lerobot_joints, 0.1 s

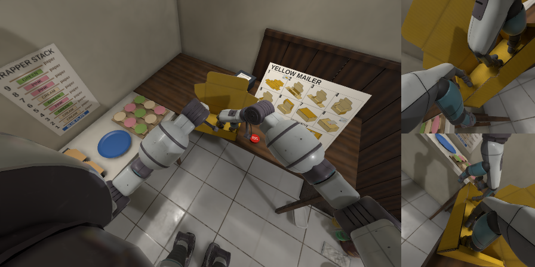R joints 47 26 -57 96 52 -56 -33, 628 58 825, 24 -1 -97, 17 98 3, 25, tips 21 35 153, 30 80 154, 6 81 154. L joints 17 20 -21 116 -7 -86 18, 586 216 848, 0 30 -95, -100 1 0, 45, tips 14 -10 153, 41 -100 154, 8 -50 80. Torso joints 554. Base. Camera 109 22 1521, 51 18 -84, 34 -94 0
{"right_j1.pos": 46.5, "right_j2.pos": 26.3, "right_j3.pos": -57.3, "right_j4.pos": 96.4, "right_j5.pos": 51.6, "right_j6.pos": -55.6, "right_j7.pos": -33.0, "right_grip.pos": 21, "right_thumb_x.pos": 21.1, "right_thumb_y.pos": 34.9, "right_thumb_z.pos": 153.5, "right_index_x.pos": 29.8, "right_index_y.pos": 80.2, "right_index_z.pos": 154.5, "right_middle_x.pos": 6.0, "right_middle_y.pos": 80.9, "right_middle_z.pos": 154.1, "left_j1.pos": 16.6, "left_j2.pos": 20.2, "left_j3.pos": -20.8, "left_j4.pos": 116.1, "left_j5.pos": -7.0, "left_j6.pos": -85.7, "left_j7.pos": 17.9, "left_grip.pos": 38, "left_thumb_x.pos": 14.1, "left_thumb_y.pos": -9.6, "left_thumb_z.pos": 152.9, "left_index_x.pos": 40.6, "left_index_y.pos": -99.9, "left_index_z.pos": 153.6, "left_middle_x.pos": 7.6, "left_middle_y.pos": -49.7, "left_middle_z.pos": 79.9, "t1.pos": 554.2, "forward.pos": 0.0, "left.pos": 0.0, "turn_left.pos": 0.0}

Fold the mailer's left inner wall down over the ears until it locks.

{"right_j1.pos": 46.4, "right_j2.pos": 26.0, "right_j3.pos": -57.8, "right_j4.pos": 94.9, "right_j5.pos": 51.1, "right_j6.pos": -55.0, "right_j7.pos": -33.9, "right_grip.pos": 24, "right_thumb_x.pos": 22.0, "right_thumb_y.pos": 35.4, "right_thumb_z.pos": 153.4, "right_index_x.pos": 30.7, "right_index_y.pos": 85.8, "right_index_z.pos": 156.3, "right_middle_x.pos": 6.0, "right_middle_y.pos": 81.0, "right_middle_z.pos": 154.1, "left_j1.pos": 17.1, "left_j2.pos": 20.4, "left_j3.pos": -20.1, "left_j4.pos": 116.3, "left_j5.pos": -7.0, "left_j6.pos": -86.3, "left_j7.pos": 17.8, "left_grip.pos": 37, "left_thumb_x.pos": 14.9, "left_thumb_y.pos": -10.4, "left_thumb_z.pos": 152.4, "left_index_x.pos": 37.3, "left_index_y.pos": -98.8, "left_index_z.pos": 153.6, "left_middle_x.pos": 7.6, "left_middle_y.pos": -49.2, "left_middle_z.pos": 79.4, "t1.pos": 553.0, "forward.pos": 0.0, "left.pos": 0.0, "turn_left.pos": 0.0}
